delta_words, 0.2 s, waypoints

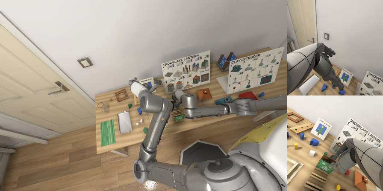R 112 911 461, -8 100 2, -21 -4 98, 4, tips 16 36 134, 17 65 136, 7 48 80, -11 43 71. L -88 595 427, 23 72 65, 89 11 -44, 104, tips 9 10 133, 25 -112 135, 6 -113 135, -11 -113 131. Base. Camera 1853, -13 86 50, 99 15 0

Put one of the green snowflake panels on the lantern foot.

R left 3 down 31 away 1 tipaway 0 close 1t499500500i500500499m500500499r500500499 L right 0 tipaway 0 B500500500
